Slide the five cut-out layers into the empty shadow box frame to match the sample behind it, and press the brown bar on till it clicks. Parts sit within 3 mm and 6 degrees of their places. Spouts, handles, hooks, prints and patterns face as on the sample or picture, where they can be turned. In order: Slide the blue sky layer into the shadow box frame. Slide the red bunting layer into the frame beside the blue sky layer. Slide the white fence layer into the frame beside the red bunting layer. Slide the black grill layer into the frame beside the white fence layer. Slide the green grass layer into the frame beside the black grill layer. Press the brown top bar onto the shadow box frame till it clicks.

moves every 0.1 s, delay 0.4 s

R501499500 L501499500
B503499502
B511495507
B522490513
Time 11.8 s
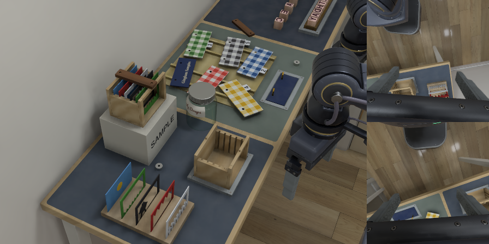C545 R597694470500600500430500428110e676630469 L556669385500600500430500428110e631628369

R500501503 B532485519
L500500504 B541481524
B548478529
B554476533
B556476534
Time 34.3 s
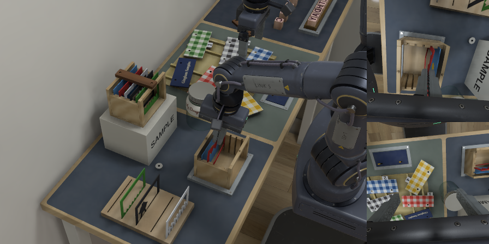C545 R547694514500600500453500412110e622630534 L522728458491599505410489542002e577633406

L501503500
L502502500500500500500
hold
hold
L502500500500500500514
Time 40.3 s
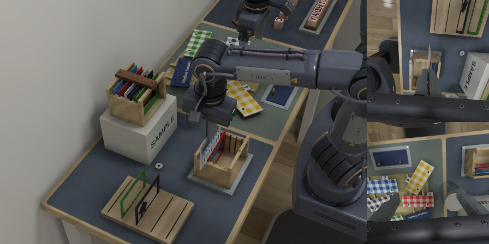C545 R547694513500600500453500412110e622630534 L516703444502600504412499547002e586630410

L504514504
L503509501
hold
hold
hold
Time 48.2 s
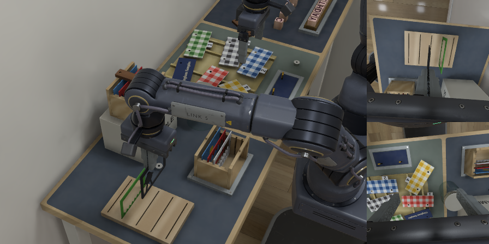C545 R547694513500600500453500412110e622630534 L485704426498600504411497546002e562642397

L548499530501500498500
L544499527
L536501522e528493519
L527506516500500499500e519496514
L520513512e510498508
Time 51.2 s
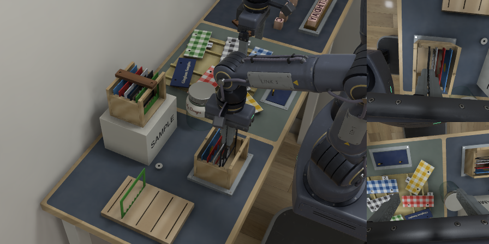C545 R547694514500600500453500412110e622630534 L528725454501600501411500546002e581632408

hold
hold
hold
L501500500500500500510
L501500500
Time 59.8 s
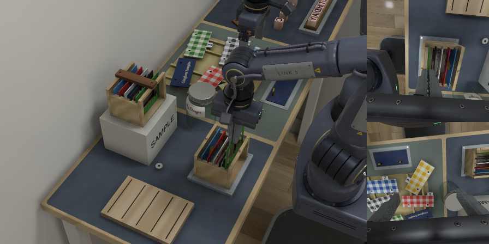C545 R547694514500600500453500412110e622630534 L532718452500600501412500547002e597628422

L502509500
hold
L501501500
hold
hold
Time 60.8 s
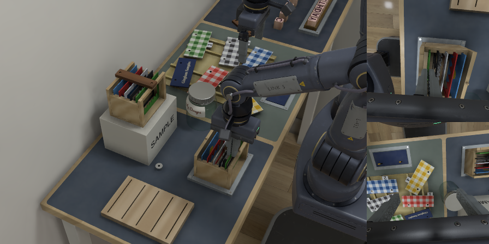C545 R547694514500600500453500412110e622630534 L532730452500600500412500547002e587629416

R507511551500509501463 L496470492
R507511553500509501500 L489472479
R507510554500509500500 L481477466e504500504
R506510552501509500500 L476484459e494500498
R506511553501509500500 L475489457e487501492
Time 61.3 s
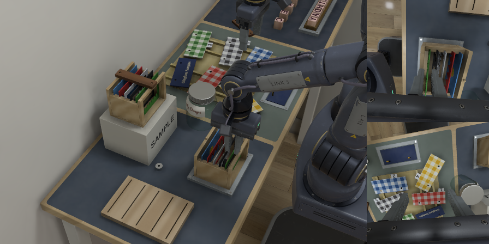C545 R548698532500600500444500417061e626630540 L531723451500600500411500546014e595628421

R506511554500509500500 L474491455e483502488
R506510552500509500500 L475491457
R507511553501509500500 L475491456
R507511553501509500500 L476491457
R506511554500509501500 L478492461
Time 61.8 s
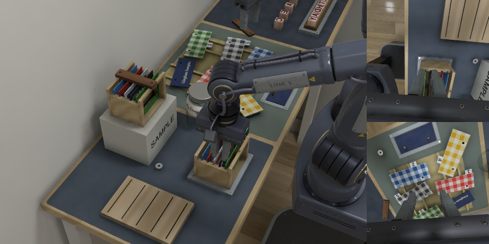C545 R551704562500600500430500428046e626632546 L519713431500600500411500546014e591628419

R506511553500509501500 L482494469
R506511552501509500500 L488495480
R507512553501508500500 L493497487
R506515546500506500500 L498498494
R505519539
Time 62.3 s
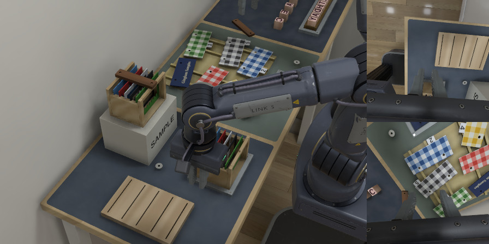C545 R554710589500600499420500440046e621635552 L507709410500600500411500546014e583631410

R504523531
R504527527
R503532522
R502535517
R502537510
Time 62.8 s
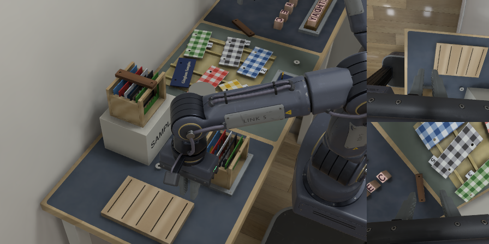C545 R557719617500600499413500450046e610645564 L503707404500600500411500546014e580632407

R502535505
R501525502
R501515500
R501507499
hold
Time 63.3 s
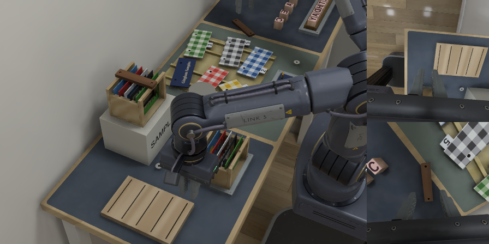C545 R557736626500600499413500450046e605652570 L503707404500600499411500546014e580632407

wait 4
R501498500
hold
hold
hold
R501503499
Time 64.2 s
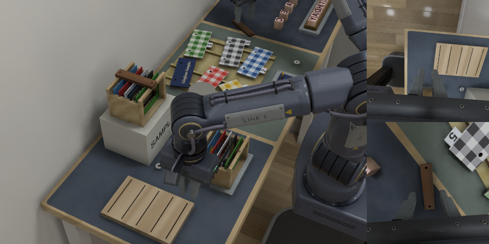C545 R558744627500600500413500450046e604654572 L503707404500600499411500546014e580632407

R501507499500501500500
R501511499
R502514499
R501513499
R501511499
R501508499
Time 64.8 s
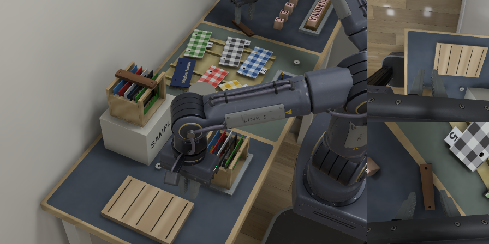C545 R558746627500600500413500451046e603655572 L503707404500600499411500546014e580632407

R501506499
R501503500
R501501500
hold
hold
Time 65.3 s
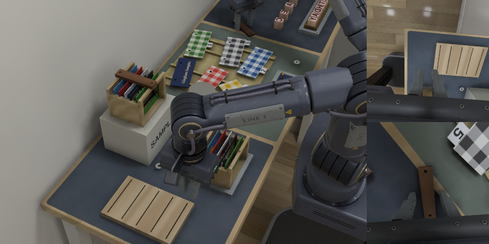C545 R558752626500600500413500451046e602657573 L503707404500600499411500546014e580632407

R501499499500500501460
R501499500500500501460
R501499500500500500460
hold
R501500499501500500460
hold
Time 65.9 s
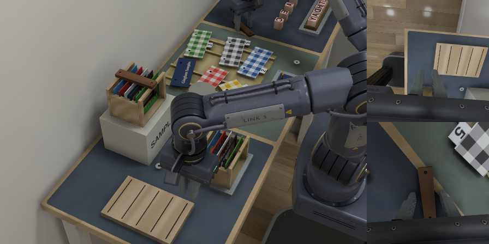C545 R558753626500600500413499451046e602657574 L503707404500600499411500546014e580632407

hold
R501500500
R501497500
R501492500
R501482500500499500500
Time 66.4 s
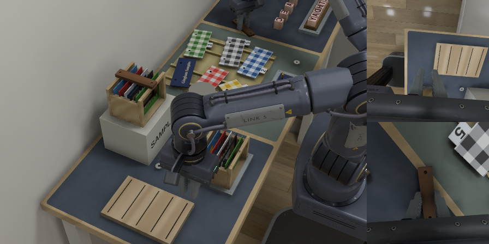C545 R558753626500600500413500451024e602657573 L503707404500600499411500546014e580632407

R501470500500497500500
R500460498500496500500
R500452496500496500500
R499449490500496500500
R497450481499495500500
R495458471499495500500
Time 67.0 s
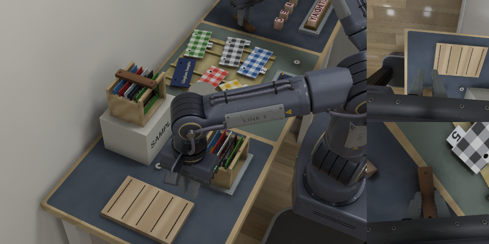C545 R558746626500600500414500449024e604654572 L503707404500600499411500546014e580632407

R494467462500496500500
R493477454500495500500
R491487450500495500500
R490494448500495500500
R490498447499496500500
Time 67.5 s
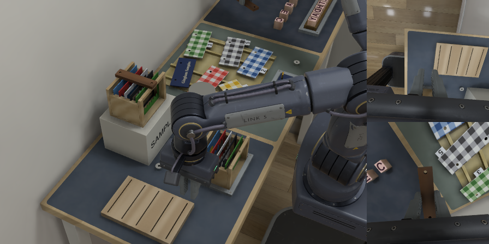C545 R556719616499600500419500441024e612643562 L503707404500600499411500546014e580632407

R492499448499496500500
R492499448500495500500
R491499448500495500500
R491500448499496500500
R490499447499495500500e497496484
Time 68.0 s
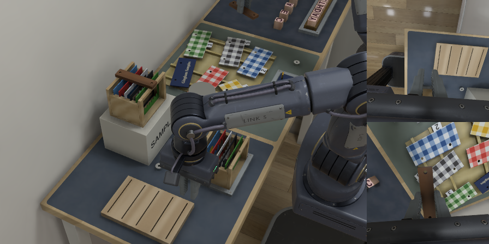C545 R551714591500600500424500435024e618637553 L503707404500600499411500546014e580632407

R491499447500495500500
R491499448500496500500
R491500448500495500500
R491500447499495500500
R491499449499496500500
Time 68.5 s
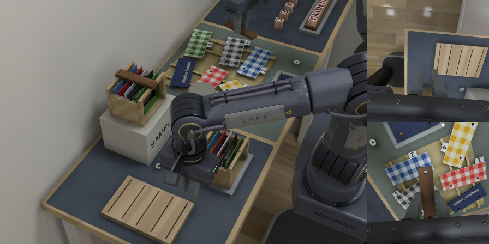C545 R546714562500600500430500429024e619633545 L503707404500600499411500546014e580632407

R491499448500495500500
R491499448500495500500
R492499449499496500500
R492499449499496500500
R491500447500495501500
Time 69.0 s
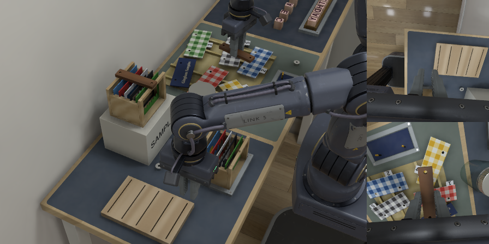C545 R540714530500600500437500422024e614633535 L503707404500600499411500546014e580632407

R491500448500495501500
R491499448499495500500
R491499449499495500500
R492499450500496500500
R492499451500496500500
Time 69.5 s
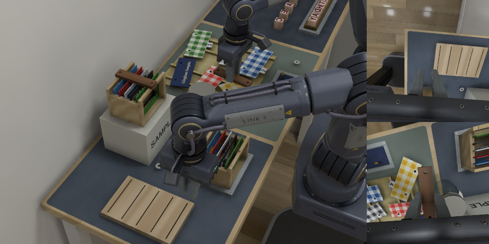C545 R534714501500600500444500417024e605635523 L503708404500600499411500546014e580632407

R493500456499496501500
R494501465499497501500
R496504471
R497509476
R498515482
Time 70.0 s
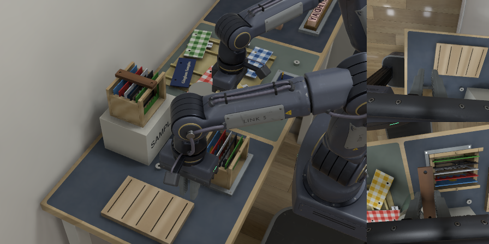C545 R529713473501600500452501412024e596641509 L503708403500600500411500546014e580632407

R499520489
R500521495
R501516498
R501510500
hold
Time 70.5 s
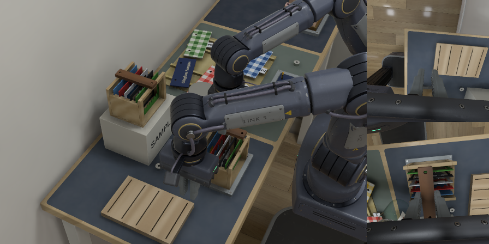C545 R526719460500600500453500412024e591646501 L503708404500600500411500546014e580632407

hold
hold
hold
hold
R502499501
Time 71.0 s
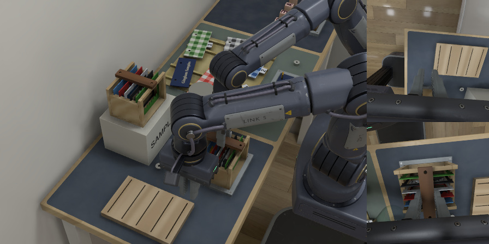C545 R526725459500600500453500412024e590647500 L503708404500600500411500546014e580632407

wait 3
R501502500
R501506500501499500500
R501507501
R502507501500500500500
R502507501
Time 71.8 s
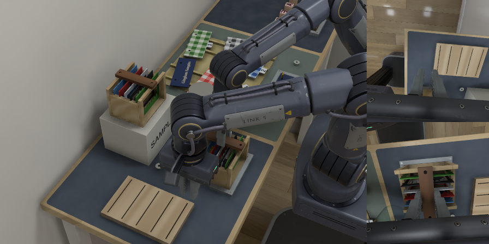C545 R526726459500600499453500412024e590647500 L503708404500600500411500546014e580632407

R501508500
R501509500
R501514500
R501517500
R502520500 L500500500
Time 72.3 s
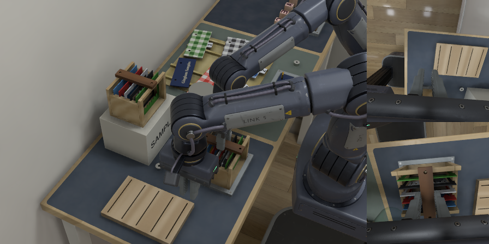C545 R526729459500600500454500411024e589648500 L503707404500600500411500546014e580632407

R502521501
R502519501
R502516501
R502512501
R502507501
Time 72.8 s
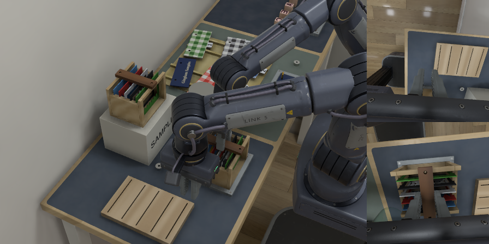C545 R526730459499600500454499411024e589648500 L503708404500600500411500546014e579632406

R502502501
R502498500
R502496500
R502495500
hold
hold
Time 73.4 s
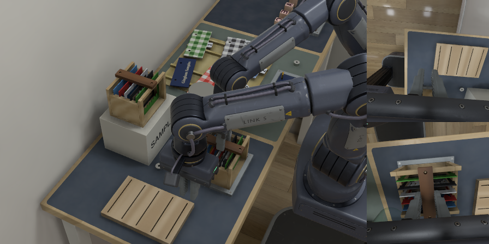C545 R526730459500600500454500411024e590648500 L503708403500600500411500546014e579633406

hold
R501500500
R501502501
R502503501
R502502500
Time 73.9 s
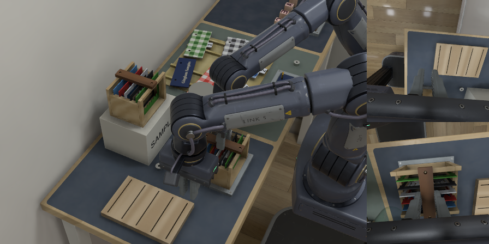C545 R526728459500600501454501411024e590648499 L503708404500600500411500546014e580632407

R502501500
hold
hold
R501500500500500499536
hold
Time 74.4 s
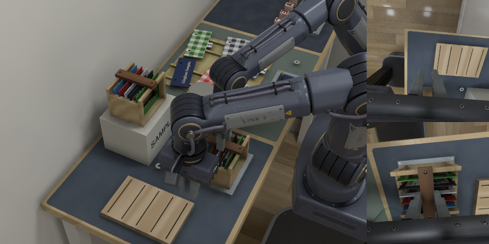C545 R526729459500600500454500411024e589648499 L503708404500600500411500546014e580632407

hold
R502500501
hold
hold
R501497501
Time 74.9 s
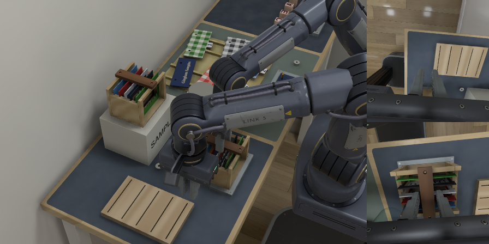C545 R526730459500600500454500411039e589648499 L503708403500600500411500546014e580633407

R501493501
R502486500
R502478500
R506470502
R514465504
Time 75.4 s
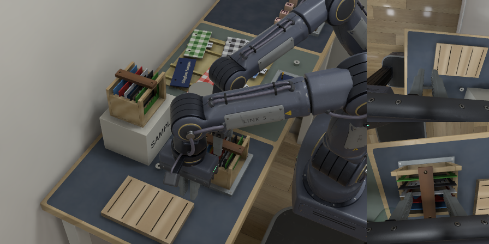C545 R526729459501600500454501411060e589648500 L503708403500600500411500546014e580632407

R519467506
R521473507
R518482506
R512489503
R507494502
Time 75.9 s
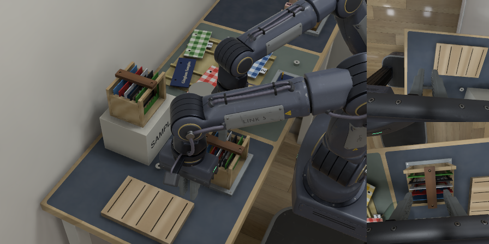C545 R531713460500600500454500411060e596643503 L503708403500600500411500546014e580632407

hold
R502499501
hold
hold
hold
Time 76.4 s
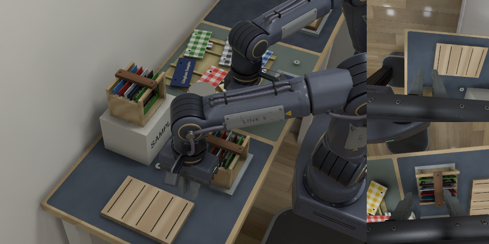C545 R536707462501600500454500411060e600639505 L503708403500600500411500546014e580633407

hold
hold
hold
hold
hold
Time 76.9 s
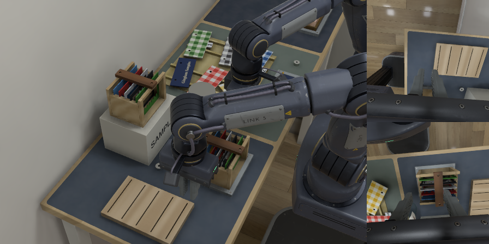C545 R536707462501600500454501411060e601639505 L503708404500600500411500546014e580633407

hold
hold
hold
hold
hold
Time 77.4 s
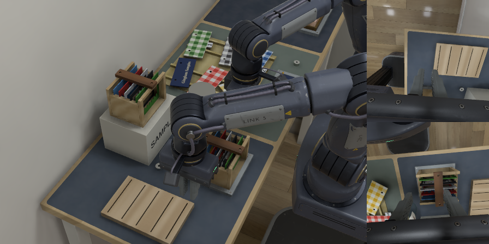C545 R536707462501600500454501411060e601639505 L503708404500600500411500546014e580633407

done
